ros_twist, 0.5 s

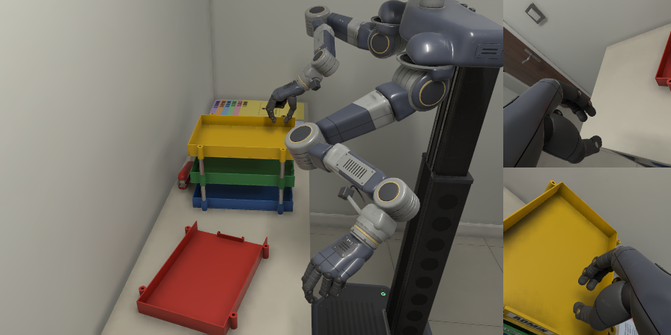R 418 -111 275, 10 -3 -99, 99 2 10, 24, tips 15 27 124, 23 67 126, 7 66 125, -9 40 66, -21 39 60. L 304 600 221, 14 10 -99, -81 -57 -17, 28, tips 15 -25 125, 24 -68 126, 7 -69 125, -10 -41 66, -22 -39 60. Base. Camera 383 1202 868, 9 -85 -52, -99 -10 0

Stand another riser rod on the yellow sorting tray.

right_twist: {linear: {x: 0.179, y: -0.138, z: 0.001}, angular: {x: 0.01, y: -0.05, z: 0.00}}
right_gripper: {position: 0.024}
right_thumb: {thumb_x: 0.000, thumb_y: 0.000, thumb_z: 0.000}
right_index: {index_x: 0.000, index_y: 0.000, index_z: 0.000}
right_middle: {middle_x: 0.000, middle_y: 0.000, middle_z: 0.000}
right_ring: {ring_x: 0.000, ring_y: 0.000, ring_z: 0.000}
right_little: {little_x: 0.000, little_y: 0.000, little_z: 0.000}
left_twist: {linear: {x: 0.000, y: -0.001, z: 0.001}, angular: {x: 0.00, y: 0.00, z: 0.00}}
left_gripper: {position: 0.027}
left_thumb: {thumb_x: 0.000, thumb_y: 0.000, thumb_z: 0.000}
left_index: {index_x: 0.000, index_y: 0.000, index_z: 0.000}
left_middle: {middle_x: 0.000, middle_y: 0.000, middle_z: 0.000}
left_ring: {ring_x: 0.000, ring_y: 0.000, ring_z: 0.000}
left_little: {little_x: 0.000, little_y: 0.000, little_z: 0.000}
cmd_vel: {linear: {x: 0.000, y: 0.000}, angular: {z: 0.000}}
